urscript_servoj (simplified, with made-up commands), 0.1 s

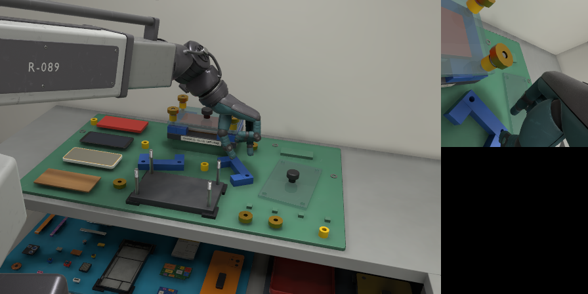R joints 34 76 107 -41 -59 47, 514 -437 71, -29 -11 -95, 33 -94 0, 12, tips 15 26 122, 15 69 123, 6 36 87, -9 32 78, -19 33 70. Torso joints 710. Base. Camera -333 -326 536, 88 -7 -47, -5 -100 5
servoj([0.5880, 1.3211, 0.107, -0.7119, -1.0351, 0.8276])
rq_move(223)
set_thumb([0.015, 0.026, 0.122])
set_index([0.015, 0.069, 0.123])
set_middle([0.006, 0.036, 0.087])
set_ring([-0.009, 0.032, 0.078])
set_little([-0.019, 0.033, 0.070])
set_torso([0.710])
set_base([0.000, 0.000, 0.0000])

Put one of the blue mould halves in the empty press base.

servoj([0.5752, 1.3092, 0.114, -0.7196, -1.0516, 0.8597])
rq_move(222)
set_thumb([0.014, 0.025, 0.122])
set_little([-0.018, 0.033, 0.071])
set_base([0.000, 0.000, 0.0001])
